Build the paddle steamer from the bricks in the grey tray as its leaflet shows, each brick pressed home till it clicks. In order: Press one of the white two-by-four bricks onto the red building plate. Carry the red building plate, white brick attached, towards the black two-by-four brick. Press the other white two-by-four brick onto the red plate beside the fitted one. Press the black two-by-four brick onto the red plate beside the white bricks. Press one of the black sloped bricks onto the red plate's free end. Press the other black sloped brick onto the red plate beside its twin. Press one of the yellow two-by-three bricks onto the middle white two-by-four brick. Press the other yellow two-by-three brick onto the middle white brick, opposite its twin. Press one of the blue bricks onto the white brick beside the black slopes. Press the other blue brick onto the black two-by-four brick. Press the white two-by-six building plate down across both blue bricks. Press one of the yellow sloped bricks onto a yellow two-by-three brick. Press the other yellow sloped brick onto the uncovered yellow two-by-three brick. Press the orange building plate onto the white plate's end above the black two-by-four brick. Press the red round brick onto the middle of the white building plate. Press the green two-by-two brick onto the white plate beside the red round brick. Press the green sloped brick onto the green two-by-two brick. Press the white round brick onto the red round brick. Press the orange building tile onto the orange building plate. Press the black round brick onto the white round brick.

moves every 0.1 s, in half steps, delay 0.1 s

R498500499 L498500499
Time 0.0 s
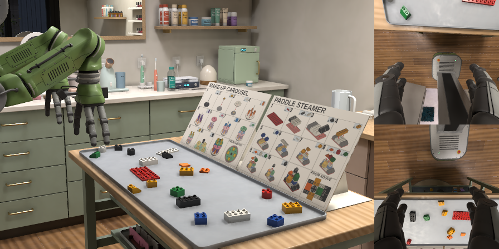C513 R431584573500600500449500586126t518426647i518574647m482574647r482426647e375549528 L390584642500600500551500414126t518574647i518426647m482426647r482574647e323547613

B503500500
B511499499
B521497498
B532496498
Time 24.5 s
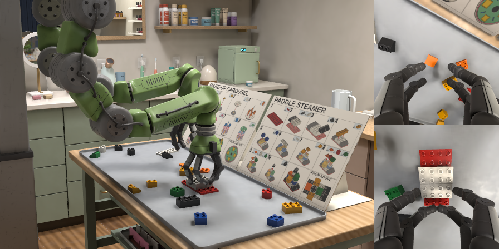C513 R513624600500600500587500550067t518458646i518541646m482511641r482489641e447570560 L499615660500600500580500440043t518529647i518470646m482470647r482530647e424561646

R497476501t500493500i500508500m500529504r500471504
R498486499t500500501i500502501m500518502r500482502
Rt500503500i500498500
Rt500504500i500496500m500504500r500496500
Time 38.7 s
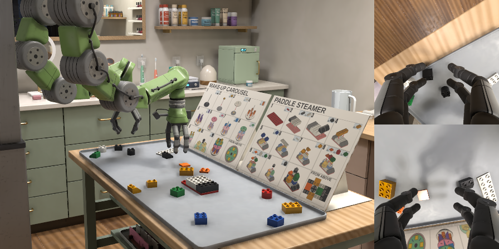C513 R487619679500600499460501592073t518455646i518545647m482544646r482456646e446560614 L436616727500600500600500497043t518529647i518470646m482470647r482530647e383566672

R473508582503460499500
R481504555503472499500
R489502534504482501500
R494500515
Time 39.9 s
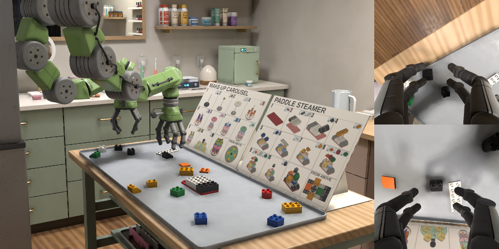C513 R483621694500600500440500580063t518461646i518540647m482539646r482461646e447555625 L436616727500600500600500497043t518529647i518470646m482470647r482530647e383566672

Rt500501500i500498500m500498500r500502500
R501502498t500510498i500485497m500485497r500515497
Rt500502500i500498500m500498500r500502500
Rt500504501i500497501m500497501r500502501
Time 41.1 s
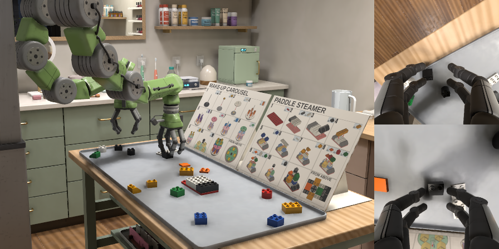C513 R483628694500600499439500579041t518471646i518528646m482529647r482471646e448555626 L436616727500600500600500497043t518529647i518470646m482470647r482530647e383566672

R499504497
hold
hold
hold
hold
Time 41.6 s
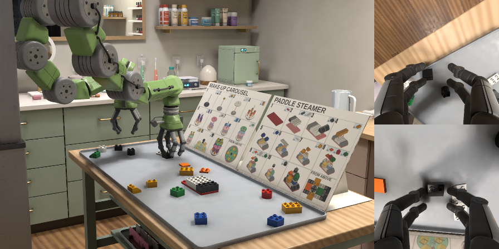C513 R483629694500600500439500579041t518471646i518529646m482529647r482471647e448555626 L436616727500600500600500497043t518529647i518470646m482470647r482530647e383566672

hold
R500498496
hold
R500498496
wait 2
R499500497t500505500i500495500m500495500r500505500
R499500497500498500500t500511500i500489500m500489500r500511500
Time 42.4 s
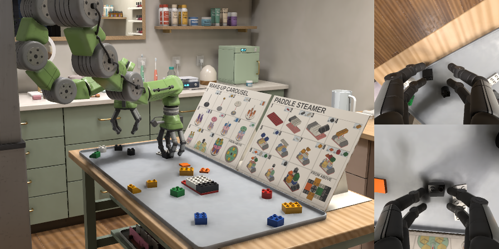C513 R483629694500600500439500579041t518471646i518529646m482529647r482471647e448555626 L436616727500600500600500497043t518529647i518470646m482470647r482530647e383566672

Rt500511500i500489500m500488500r500512500
Rt500503499i500495499m500494499r500506499
Rt500515493i500476490m500479490r500522490
Rt500528485i500460477m500464478r500536478
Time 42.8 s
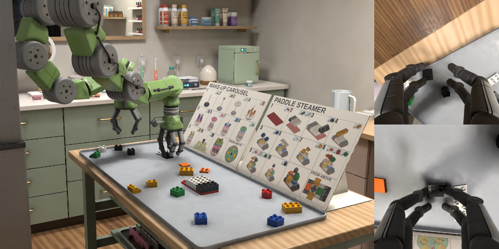C513 R483629694500600499438500579027t518479646i518521646m482514644r482486644e448555626 L436616727500600500600500497043t518529647i518470646m482470647r482530647e383566672

Rt500534481i500454470m500462473r500538473
Rm500472482r500527482
Rt500534481i500452469m500471481r500529481
hold
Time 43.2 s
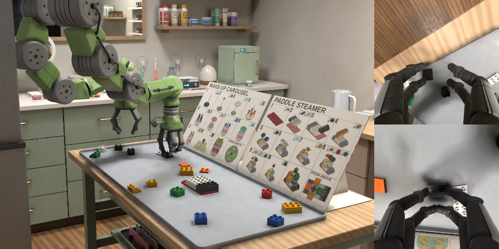C513 R483629694500600499438500579024t518481645i518521646m482504640r482495640e448555626 L436616727500600500600500497043t518529647i518470646m482470647r482530647e383566672

R499492497
R500484496
R505472482502492501500
R509462465500480500500
R515454439500466500500
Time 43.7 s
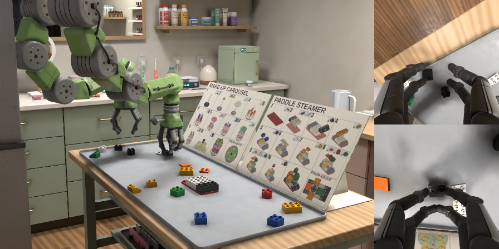C513 R484625692500600500435500576024t518481645i518521646m482505640r482495640e447557622 L436616727500600500600500497043t518529647i518470646m482470647r482530647e383566672

R523450419500454500500
R527466401500446500500
R531484392498440499500
R531496386497436501500
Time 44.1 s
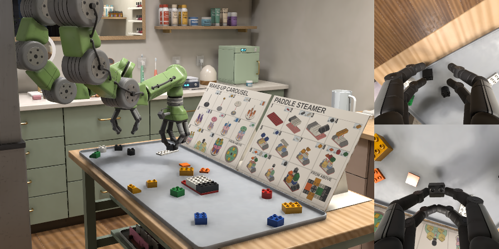C513 R489617674500600501413500550024t518481645i518521646m482505640r482495640e445560608 L436616727500600500600500497043t518529647i518470646m482470647r482530647e383566672

R531498386497434501500
R531502387498434499500
R533504386498434499500
R533508386498436499500
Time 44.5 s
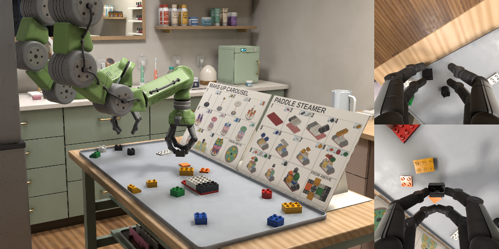C513 R496617651500600501400500504024t518481645i518521646m482505640r482495640e441562594 L436616727500600500600500497043t518529647i518470646m482470647r482530647e383566672

R532510390498438499500
R527512403498444499500
R522514421498454499500
R515512444498468499500
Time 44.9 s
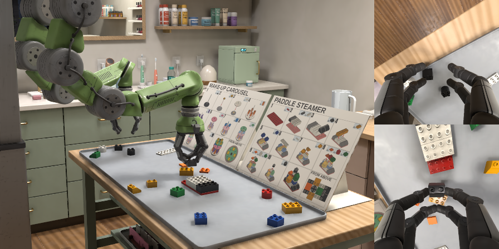C513 R502619629499600501407500462024t518481645i518521646m482505640r482495640e438562586 L436615727500600500600500497043t518529647i518470646m482470647r482530647e383566672

R510508463498480499500
R503504482498490499500
hold
hold
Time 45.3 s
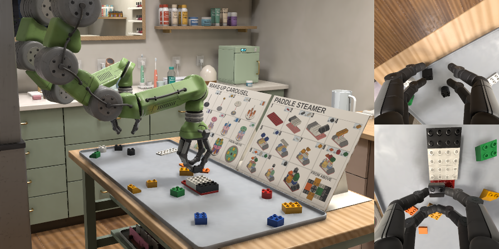C513 R504620623500600500413500451024t518481645i518521646m482505640r482495640e437562585 L436616727500600500600500497043t518529647i518470646m482470647r482530647e383566672

hold
hold
hold
R498500499
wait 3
R500502500
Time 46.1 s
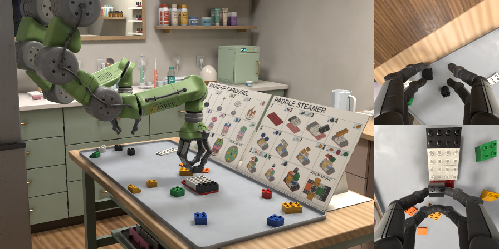C513 R504620623500600500413500451024t518481645i518521646m482505640r482495640e437562585 L436616727500600500600500497043t518529647i518470646m482470647r482530647e383566672

R499508502
R497518501
R498522499
R501518498
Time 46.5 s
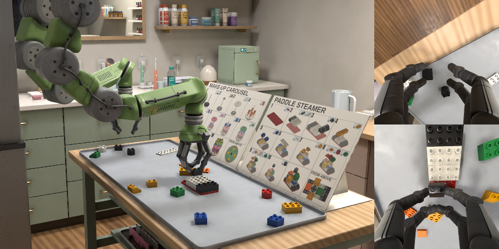C513 R504623623500600500413499451024t518481645i518521646m482505640r482495640e437563585 L436616727500600500600500497043t518529647i518470646m482470647r482530647e383566672

R501514496
R500510496
R500508496
R499506497
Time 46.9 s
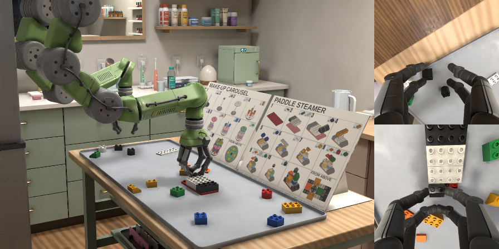C513 R505627623500600500413500451024t518481645i518521646m482505640r482495640e437564585 L436616727500600500600500497043t518529647i518470646m482470647r482530647e383566672

R499504497
hold
hold
R498504499
R498508499
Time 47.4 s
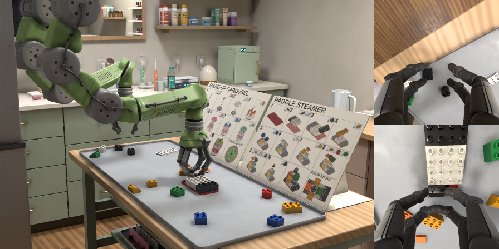C513 R505627623500600500413500451024t518481645i518521646m482505640r482495640e437564585 L436616727500600500600500497043t518529647i518470646m482470647r482530647e383566672

R499512497t500533483
R499518497
R498518499
R499518497
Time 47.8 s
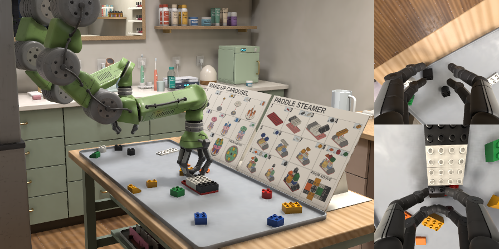C513 R505628623500600499413500451024t518481645i518521645m482505640r482495640e438565585 L435615727500600500600500497043t518529647i518470646m482470647r482530647e383566672

R499518497502498501500 L501500498
Rt500533482i500452470
R499512497
R499506497
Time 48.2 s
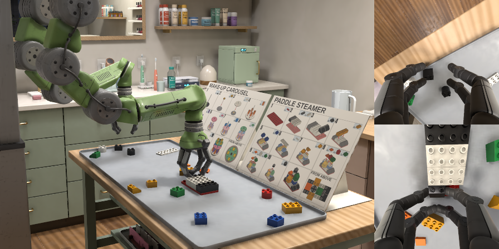C513 R505628623501600499413501450024t518481645i518521645m482505640r482495640e437565585 L435616727500600500600500497043t518529647i518470646m482470647r482530647e383566672

R499506497
hold
hold
R499506497t500526488i500461480m500477486r500523486
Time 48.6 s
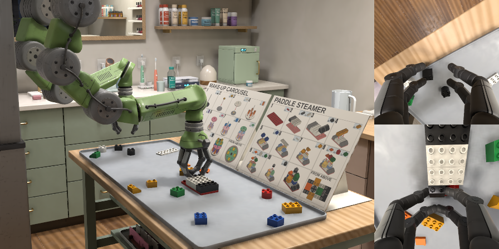C513 R505628623501600500413500450024t518481645i518521645m482505640r482495640e437565585 L435616727500600500600500497043t518529647i518470646m482470647r482530647e383566672

R499504497t500509497i500485496m500491496r500509496
Rt500499500i500500501m500500501r500500501
R499502497t500499500i500501500m500501500r500499500
R498496499t500499500i500501500m500501499r500499499
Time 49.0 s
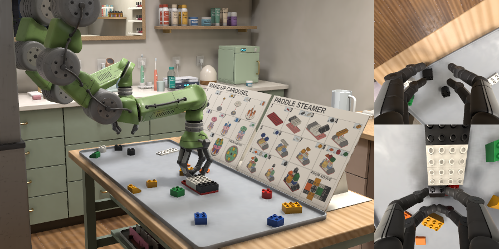C513 R505628623500600500413500450028t518479645i518523646m482507642r482493642e437565585 L436616727500600500600500497043t518529647i518470646m482470647r482530647e383566672

R498486499t500498500i500501500m500501499r500499499
R498472499t500494500i500505500m500508501r500492501
R499462497t500491501i500507500m500516504r500484504
R496466499t500494501i500505500m500517504r500483504
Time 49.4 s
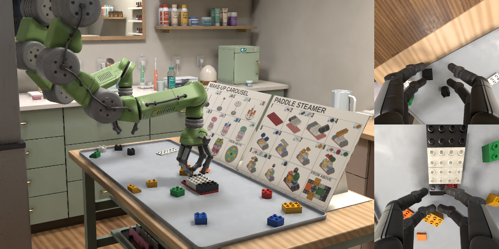C513 R505623623500600500413500450039t518473646i518528646m482514643r482486643e437563585 L436616727500600500600500497043t518529647i518470646m482470647r482530647e383566672

R498474499t500498501i500501500m500514504r500487504
R500486500m500508502r500492502
Rm500505501
Rr500497500
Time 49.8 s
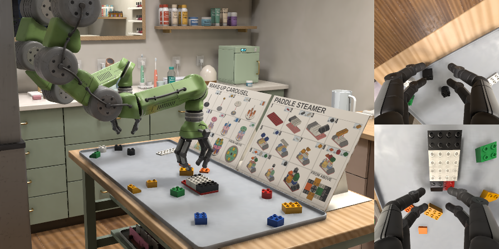C513 R505620623500600500413500450042t518471647i518529646m482527646r482473646e437562585 L436616727500600500600500497043t518529647i518470646m482470647r482530647e383566672

hold
hold
B498494500
B496482500
B493469500
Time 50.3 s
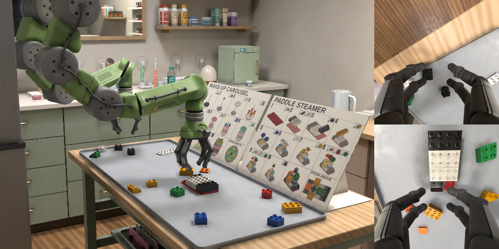C513 R505620622500600500413500450042t518471647i518529646m482529646r482471646e438562582 L436616726500600499600500497043t518529647i518470646m482470647r482530647e384566669

B490457500
B488448499
B487443499
B486441499
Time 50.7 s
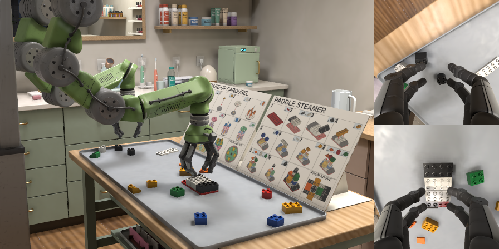C513 R511620602500600500413500450042t518471647i518529646m482529646r482471646e444562562 L442615707500600500600500497043t518529647i518470646m482470647r482530647e390566649

R497498503 B486441500
B488445500
B489453500
B491462500
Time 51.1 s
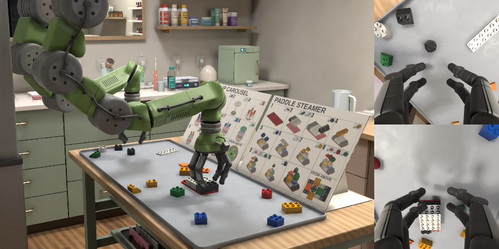C513 R518620578500600500413500450042t518471647i518529646m482529646r482471646e451562539 L449615682500600500600500497043t518529647i518470646m482470647r482530647e397566626

B494474500
B497486499
hold
hold
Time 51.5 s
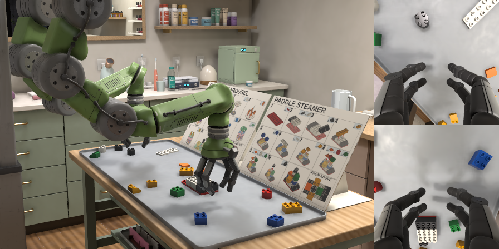C513 R521620567500600501413500450042t518471647i518529646m482529646r482471646e453562531 L452615672500600500600500497043t518529647i518470646m482470647r482530647e399566619

hold
hold
hold
hold
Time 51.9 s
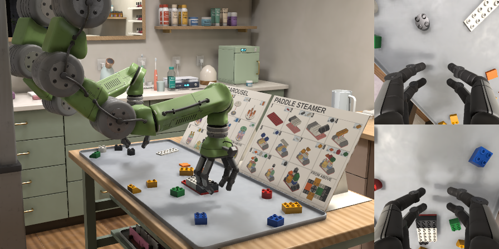C513 R520620569500600500413500450042t518471647i518529646m482529646r482471646e453562531 L451616674500600499600500497043t518529647i518470646m482470647r482530647e399566619

hold
hold
hold
hold
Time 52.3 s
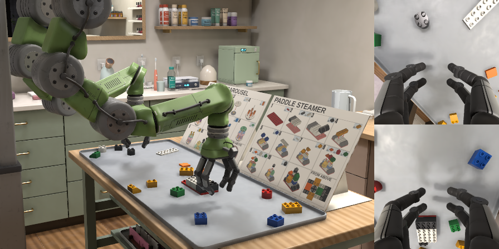C513 R520620568500600500413500450042t518471647i518529646m482529646r482471646e453562531 L452615673500600500600500497043t518529647i518470646m482470647r482530647e399566619

Lt500503501i500497502m500497501r500503501
Lt500515503i500485504m500485503r500514503
Lt500528503i500470503m500470502r500529502
Lt500534500i500463499m500463499r500537499
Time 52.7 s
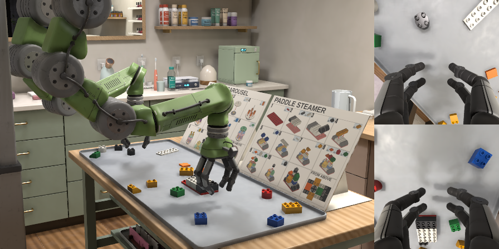C513 R520620569500600500413500450042t518471647i518529646m482529646r482471646e453562531 L452616673500600500600500497062t518539649i518461649m482462649r482539649e399566619

Lt500529497i500470497m500470497r500530497
Lt500517496i500483496
Lm500493498
Lm500498499r500502499
